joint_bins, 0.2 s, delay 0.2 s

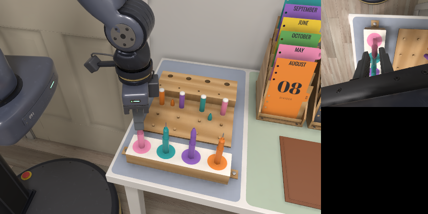R joints 7 36 103 0 41 164, 443 -46 125, -1 0 -100, -16 99 0, 21. Torso joints 545. Base. Camera 535 -436 537, -8 72 -69, 100 10 -2

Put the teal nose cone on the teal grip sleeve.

125 117 119 130 148 72 50 128 128 128 128
